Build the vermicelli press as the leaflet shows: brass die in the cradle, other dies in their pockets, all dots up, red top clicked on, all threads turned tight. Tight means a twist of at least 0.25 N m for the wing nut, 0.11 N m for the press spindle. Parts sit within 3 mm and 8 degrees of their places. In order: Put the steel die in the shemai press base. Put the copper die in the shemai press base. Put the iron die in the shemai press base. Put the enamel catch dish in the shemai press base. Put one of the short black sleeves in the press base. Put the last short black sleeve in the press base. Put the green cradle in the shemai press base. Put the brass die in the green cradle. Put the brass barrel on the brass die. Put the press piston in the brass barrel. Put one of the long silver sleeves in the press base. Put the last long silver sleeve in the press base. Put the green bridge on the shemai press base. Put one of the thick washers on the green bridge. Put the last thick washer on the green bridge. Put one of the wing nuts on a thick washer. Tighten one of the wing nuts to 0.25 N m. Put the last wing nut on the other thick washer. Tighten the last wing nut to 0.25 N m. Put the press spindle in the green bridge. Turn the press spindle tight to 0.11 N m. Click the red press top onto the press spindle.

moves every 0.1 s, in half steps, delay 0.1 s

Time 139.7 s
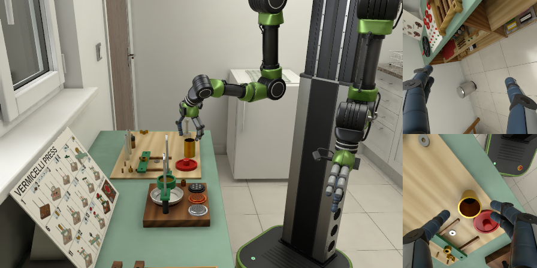C522 R490643606502600500583498444074t500454646i512545647m488545647e580596636 L592628455467570437533571562126t500575645i512426647m488426647e645596553

R502510501t500504500i500495500m500495500
R502520504
R502530504t500504500i500495500m500495500
R502534504t500505500i500495500m500495500
R502534501499498502500t500505500i500495500m500495500
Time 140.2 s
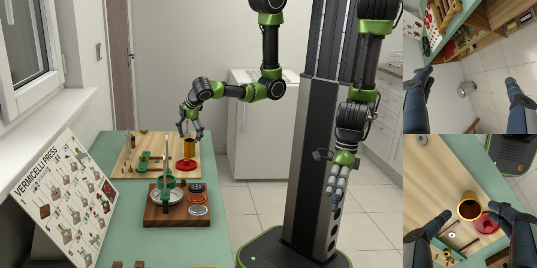C522 R490645607502600500583498444066t500458646i512540647m488541647e580596636 L592628455467570437533571562126t500575645i512426647m488426647e645596553

R502530501t500505500i500495500m500495500
R502520501t500505500i500495500m500495500
Rt500505500i500495500m500495500
Rt500505500i500495500m500495500
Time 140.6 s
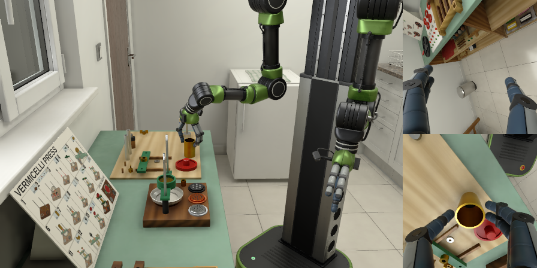C522 R490651607502600499583498445054t500464646i512535647m488535647e581596636 L592628455467570437533571562126t500575645i512426647m488426647e645596553

Rt500506500i500495500m500495500
Rt500506500i500495500m500494500
Rt500500499i500495500m500494500
Rt500504499i500498499m500497499
Rt500510497i500494498m500494498
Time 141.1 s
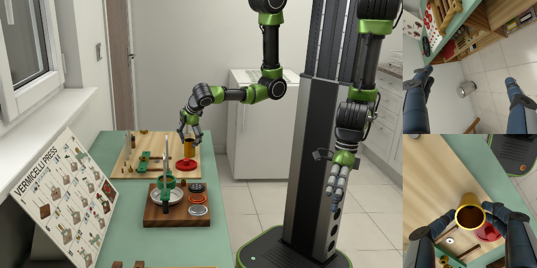C522 R490651607501600499583498445045t500467646i512529647m488529647e581595636 L592628455467570437533571562126t500575645i512426647m488426647e645596553

Rt500515496i500491497m500491497
Rt500515496m500490498
Rm500490498
Ri500490498
Rt500513497
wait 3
R502490501
R501480498
